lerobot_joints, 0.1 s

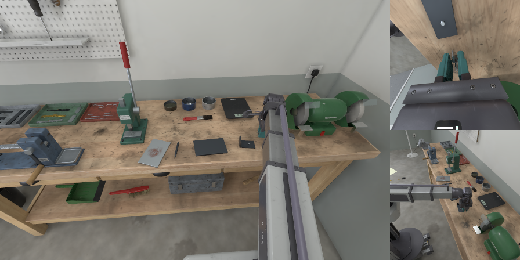R joints 19 113 113 0 -90 -100, 641 -204 72, 0 0 -100, 99 -16 0, 15. Torso joints 636. Base. Camera 38 165 672, 73 -4 -68, -6 -100 0
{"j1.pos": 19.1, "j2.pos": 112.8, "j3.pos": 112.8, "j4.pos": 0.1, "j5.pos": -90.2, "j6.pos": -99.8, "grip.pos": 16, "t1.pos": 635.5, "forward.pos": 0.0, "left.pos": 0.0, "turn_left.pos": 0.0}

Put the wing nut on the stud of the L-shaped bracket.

{"j1.pos": 17.5, "j2.pos": 109.2, "j3.pos": 109.2, "j4.pos": 0.0, "j5.pos": -90.3, "j6.pos": -121.2, "grip.pos": 0, "t1.pos": 635.5, "forward.pos": -0.2, "left.pos": 0.0, "turn_left.pos": 0.0}
